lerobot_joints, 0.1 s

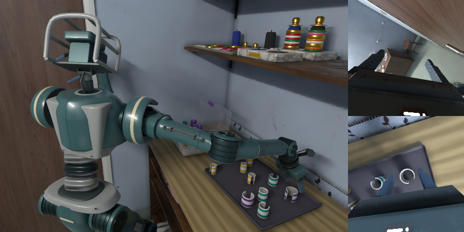R joints 92 110 -105 70 -92 52 15, 223 -803 78, 26 -34 -90, -80 -60 0, 62. L joints 67 -16 0 115 44 110 107, 243 330 451, -49 75 -44, 45 -22 -87, 110. Torso joints 346. Base. Camera -659 -573 667, 88 30 -36, 32 -95 1
{"right_j1.pos": 91.6, "right_j2.pos": 110.4, "right_j3.pos": -105.4, "right_j4.pos": 70.2, "right_j5.pos": -92.4, "right_j6.pos": 51.9, "right_j7.pos": 15.2, "right_grip.pos": 56, "left_j1.pos": 67.3, "left_j2.pos": -15.6, "left_j3.pos": -0.4, "left_j4.pos": 115.0, "left_j5.pos": 43.5, "left_j6.pos": 110.2, "left_j7.pos": 107.4, "left_grip.pos": 100, "t1.pos": 345.9, "forward.pos": 0.0, "left.pos": 0.0, "turn_left.pos": 0.0}

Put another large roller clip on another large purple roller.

{"right_j1.pos": 91.5, "right_j2.pos": 109.4, "right_j3.pos": -109.1, "right_j4.pos": 69.2, "right_j5.pos": -90.8, "right_j6.pos": 48.5, "right_j7.pos": 15.2, "right_grip.pos": 56, "left_j1.pos": 67.3, "left_j2.pos": -15.6, "left_j3.pos": -0.4, "left_j4.pos": 115.0, "left_j5.pos": 43.5, "left_j6.pos": 110.2, "left_j7.pos": 107.4, "left_grip.pos": 100, "t1.pos": 345.8, "forward.pos": 0.0, "left.pos": 0.0, "turn_left.pos": 0.0}
